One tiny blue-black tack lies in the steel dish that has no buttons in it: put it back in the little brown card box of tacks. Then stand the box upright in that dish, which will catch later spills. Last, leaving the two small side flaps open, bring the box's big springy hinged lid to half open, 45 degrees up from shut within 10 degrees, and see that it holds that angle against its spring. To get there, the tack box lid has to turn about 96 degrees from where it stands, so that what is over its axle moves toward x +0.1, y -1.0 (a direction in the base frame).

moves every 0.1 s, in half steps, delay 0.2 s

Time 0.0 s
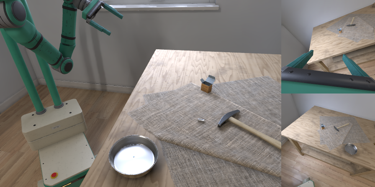C534 R463570527582554481455541421128e373621525

hold
R505502488
R513506471500504502500
R525512446500508504500
R538518421497510506500e531504487
R546520404497512508500e536504483
R546522400497512508500e540504482
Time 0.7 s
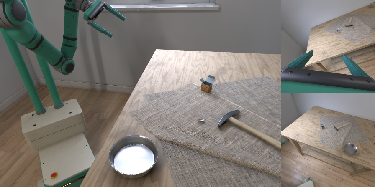C534 R468572517579556477450539423128e377622523

R544522398497512506500e540504478
R540520397497512506500e540504478
R538520397497514506500e542502478
R538520397497514506500e544500478
R536520397497512508500e543498476
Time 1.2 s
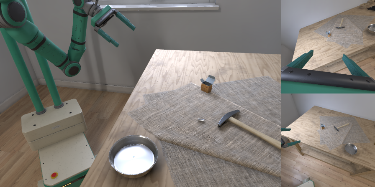C534 R481579487571561466438533429128e389622518

R532520395497512508460e543498476
R531522394497514506460e541498474
R529522394497514506460e541498474
R527520394497514506460e541496472
R523520392497514506460e541496470
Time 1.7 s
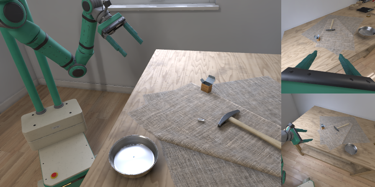C534 R490584462563565457429527436087e400622512

R519522391495514508473e537498470
R515522391495516506500e535498467
R513522393495516506500e534498465
R511522393495514506500e534496465
R507524392495514508500e532496465
